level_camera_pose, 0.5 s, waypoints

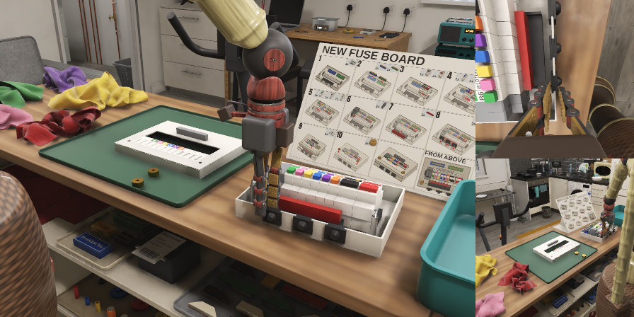R 47 434 744, 0 100 0, -47 0 -88, 14. Base. Camera 480, 0 42 91, 100 0 0
R512609436500600500453500412014 B500500500

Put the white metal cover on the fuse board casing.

R512600437500600501453500412030 B500501500
